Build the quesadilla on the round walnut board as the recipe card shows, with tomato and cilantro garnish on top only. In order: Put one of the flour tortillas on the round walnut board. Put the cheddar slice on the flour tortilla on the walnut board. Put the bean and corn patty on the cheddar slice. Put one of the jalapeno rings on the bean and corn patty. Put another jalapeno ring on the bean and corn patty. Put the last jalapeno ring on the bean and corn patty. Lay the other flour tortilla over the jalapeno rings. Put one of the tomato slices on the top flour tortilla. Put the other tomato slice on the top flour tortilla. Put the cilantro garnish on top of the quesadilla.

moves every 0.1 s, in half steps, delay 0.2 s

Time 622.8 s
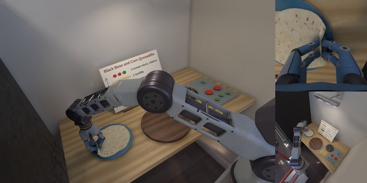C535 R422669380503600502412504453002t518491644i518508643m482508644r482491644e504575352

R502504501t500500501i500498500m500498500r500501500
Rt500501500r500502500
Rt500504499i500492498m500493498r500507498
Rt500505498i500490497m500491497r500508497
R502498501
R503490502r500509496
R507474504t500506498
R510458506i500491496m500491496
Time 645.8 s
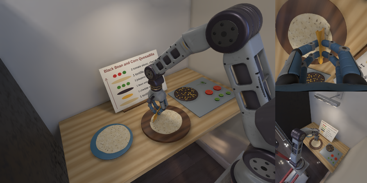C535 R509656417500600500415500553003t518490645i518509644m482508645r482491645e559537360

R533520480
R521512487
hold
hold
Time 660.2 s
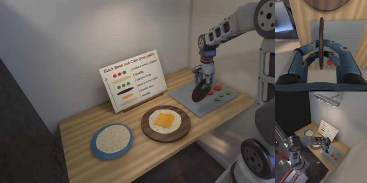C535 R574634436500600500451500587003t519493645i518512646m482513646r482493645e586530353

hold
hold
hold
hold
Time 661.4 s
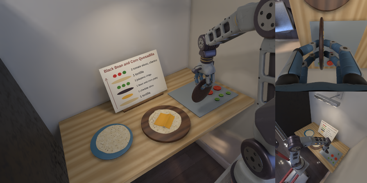C535 R574634436500600500451500587003t519493645i518512646m482513646r482493645e586530353

R392500475500472500500
R395500474499470502500
R395500474499470502500
R395500474499472502500
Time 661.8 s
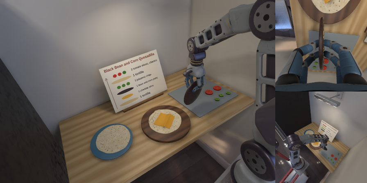C535 R558635433501600500439500579003t519493645i518512646m482513646r482493645e583530352

R394500476500472500500
R394500476500472500500
R395500474499470502500
R395500474499470502500
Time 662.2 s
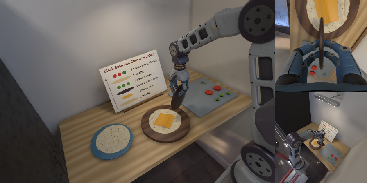C535 R534635427501600500422501563003t519493645i518512646m482512646r482493645e574531353

R394498476499472502500
R394500476499472502500
R397500475499472502500
R401504475502472501500
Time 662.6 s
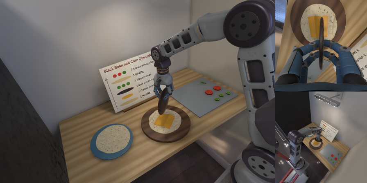C535 R513635422501600500411501546003t519493645i518512646m482512646r482493645e566533356

R431520479502474501500
R466536483499478502500
R505544487499488502500
R530542487r500513494
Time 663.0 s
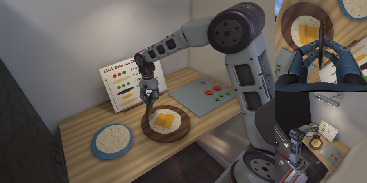C535 R498639418500600500404500529003t519493645i518512646m482512646r482493645e558536358

R544536488
R548536489
R549536487t500508497
R549538487501500503500
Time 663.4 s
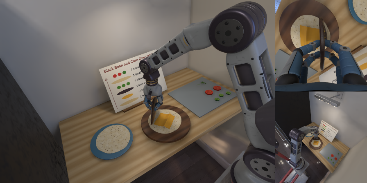C535 R505646416500600500404500527003t519493645i518512646m482512646r482493645e560535357

R545538487504500516500
R543540490508500530500
R543538490510500538500r500514494
R541538489510500538500t500510496
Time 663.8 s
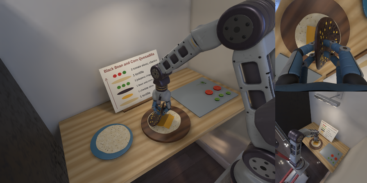C535 R513653413492600502404492527003t518492646i518511646m482512646r482493645e564534356

R536532490509502533500
R530530492507500527500m500484493
R526526494508500523500t500510495i500485493r500515493
R518516497505500515500
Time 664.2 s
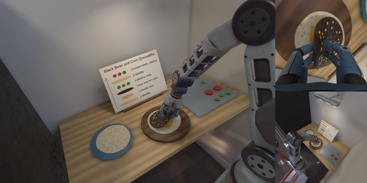C535 R520660411468594509409467526003t518492646i518511646m482512646r482492646e572531353

R507506500503500506500
R500500500
hold
Ri500485494
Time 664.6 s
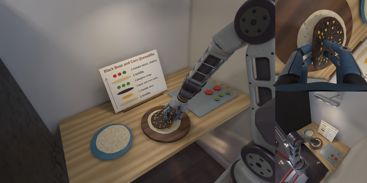C535 R522663411459591512413457525003t518492646i518511646m482512646r482492646e575531354

R504500498t500504497i500491496m500490496r500509496
R506500497t500492499i500503499m500503499r500495499
R509500496t500484501i500513501m500513501r500484501
R510502499t500484500i500516501m500515501r500483500
R510500499t500487500m500514501r500484500
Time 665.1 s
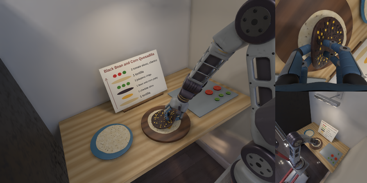C535 R523663411459591512413458525009t518487646i518512645m482512645r482488646e575531354

R511500497t500492500i500506501m500506501r500493500
R523498492t500495500r500498500
R536498490499500497500t500502500i500496499m500495499r500505499
R544496488498500492500t500511498i500486496m500485496r500514497
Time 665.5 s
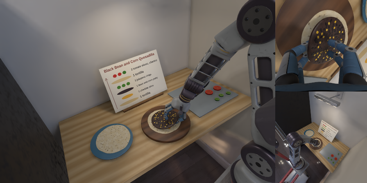C535 R525663410459591512413458525039t518471646i518526646m482527647r482472646e576531353

R544496488496500486500t500519495i500476491m500476491r500524492
R544498488496500484500t500518494i500477491m500477491r500524491
R543494490494500483500t500494502i500512503m500512503r500489503
R541470493496500486500i500520507
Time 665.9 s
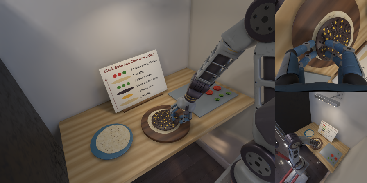C535 R533662408464593511411462525018t518480644i518514643m482514643r482484644e579529350

R539444500r500482506
R555444520499500495500m500508502
R576466544496500491500
R592488560493500484500
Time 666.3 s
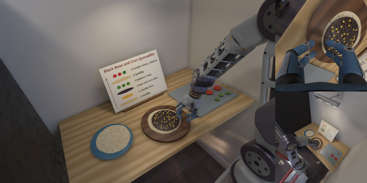C535 R542657406472596508408471526032t518476646i518523646m482523646r482476646e583527342

R598496566492500482500
R599500569491500479500
R599502569491500479500
R599502569491500479500
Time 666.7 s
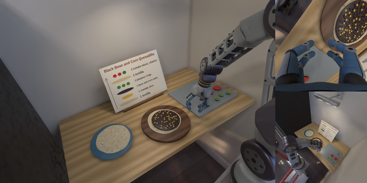C535 R562652418482598504406482527035t518474646i518526646m482526646r482474647e586528348

R599504569491500479500
R597506568492498477500
R595512567492498477500
R585522561493500480500
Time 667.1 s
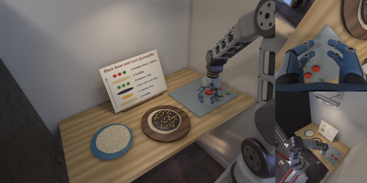C535 R580652430494600498404495528035t518474646i518526646m482526647r482474647e588531358

R570530550494500483500
R549530535495500488500
R533522523498498492500
R517512514
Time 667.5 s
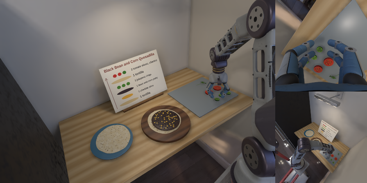C535 R600656442509599492404511527035t518474646i518526646m482526647r482474647e592538374

R506504506499500497500
hold
hold
R513516494
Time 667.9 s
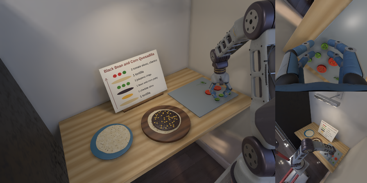C535 R603659445511599491405513527035t518474646i518526646m482526647r482474647e593539376

R527530490
R526534492
R513528494
R505524496
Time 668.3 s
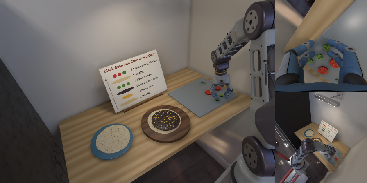C535 R607662443512599491405514527035t518474646i518526646m482526647r482474647e594540378

R503520499
hold
R498504499
R488502489
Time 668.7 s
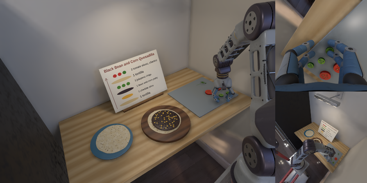C535 R608667443512599491405514527035t518474646i518526646m482526646r482474647e595541380

R475502479
R462500466m500502501
R452500459m500503501
R444500449
